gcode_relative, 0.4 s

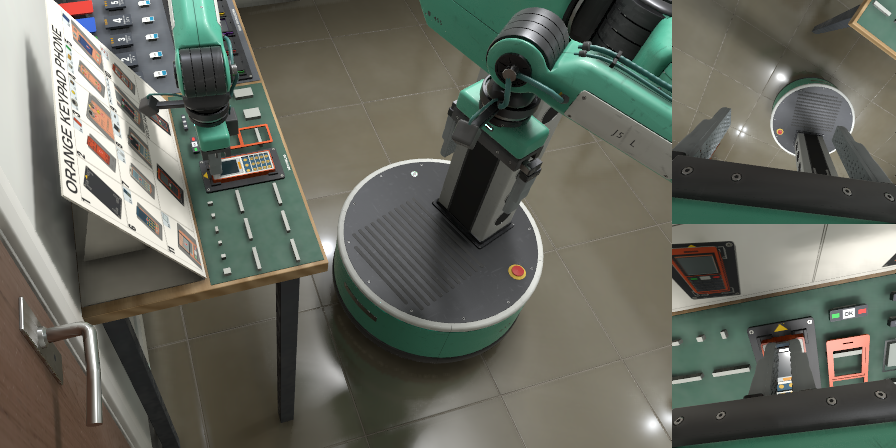R 596 -122 33, 0 -1 -100, -35 -94 1, 13. L 398 269 252, 0 0 -100, 0 -100 0, 110. Base. Camera 928 568 893, -40 -43 -81, -79 61 7

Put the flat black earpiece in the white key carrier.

T1 G91 G1 X-0.1 Y0.5 Z-3.3 A0.1 B0.0 C0.2 S11.3
